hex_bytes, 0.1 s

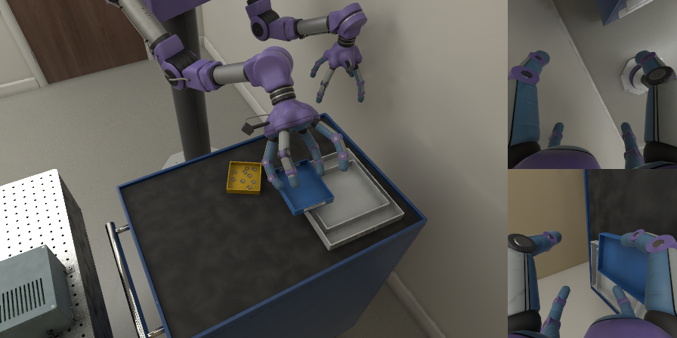R 139 671 554, 32 60 -74, 48 57 67, 147, tips 0 -86 179, 81 0 178, -2 80 178, -86 0 179. L 331 865 1159, 0 100 0, -68 0 -73, 195, tips 0 110 179, 110 0 179, 0 -110 179, -110 0 179. Camera 1756, 1 76 65, 100 -2 0

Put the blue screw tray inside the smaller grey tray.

71F8998507F87E87EF5358008008008008008008008008008008008007FF7FF800800800800000800800800800800800800800800800800800
